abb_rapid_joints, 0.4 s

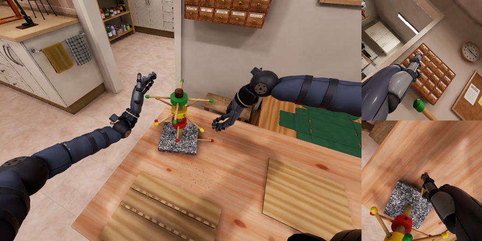R joints 96 64 -104 110 -86 53 -18, 548 -207 212, 47 77 -43, -16 -40 -90, 0, tips 56 104 75, 21 106 124, 4 106 125, -12 107 121, -29 104 102. L joints 61 22 -91 60 -114 -53 -99, 666 -10 269, 9 -96 27, -85 -21 -48, 0, tips 56 -104 75, 21 -106 124, 4 -106 126, -12 -107 122, -32 -102 104. Torso joints 669. Base. Head -10 47. Camera 128 -14 640, 67 -11 -73, -17 -99 0
T_ROB_R: MoveAbsJ [95.7,63.7,-104.5,109.7,-86.2,52.7,-17.7], vmax, fine, tool0;
T_ROB_R: g_MoveTo 0.0;
T_ROB_R: Set_thumb [55.6,103.7,74.6];
T_ROB_R: Set_index [20.7,105.9,124.1];
T_ROB_R: Set_middle [4.1,106.1,124.9];
T_ROB_R: Set_ring [-12.3,107.3,121.3];
T_ROB_R: Set_little [-28.9,104.4,102.0];
T_ROB_L: MoveAbsJ [61.3,21.7,-90.5,60.1,-114.2,-53.2,-98.5], vmax, fine, tool0;
T_ROB_L: g_MoveTo 0.0;
T_ROB_L: Set_thumb [55.7,-103.6,74.7];
T_ROB_L: Set_index [21.3,-106.0,124.1];
T_ROB_L: Set_middle [4.0,-106.4,125.6];
T_ROB_L: Set_ring [-12.3,-106.7,121.7];
T_ROB_L: Set_little [-31.6,-102.2,103.6];
Set_torso [668.9];
Set_base [0.0,0.0,0.0];
Set_head [-9.7,46.9];

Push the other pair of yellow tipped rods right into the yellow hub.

T_ROB_R: MoveAbsJ [91.8,63.7,-106.8,122.7,-112.0,49.6,22.0], vmax, fine, tool0;
T_ROB_R: Set_thumb [55.8,103.7,74.7];
T_ROB_R: Set_index [20.7,105.9,124.2];
T_ROB_R: Set_middle [4.1,106.2,124.8];
T_ROB_R: Set_ring [-12.3,106.5,120.9];
T_ROB_R: Set_little [-28.9,104.0,102.9];
T_ROB_L: MoveAbsJ [64.1,16.6,-94.2,51.5,-111.7,-41.8,-85.2], vmax, fine, tool0;
T_ROB_L: Set_thumb [55.8,-103.8,74.8];
T_ROB_L: Set_index [20.7,-106.4,123.9];
T_ROB_L: Set_middle [4.0,-106.3,125.6];
T_ROB_L: Set_ring [-12.3,-106.6,121.7];
T_ROB_L: Set_little [-31.9,-103.7,103.3];
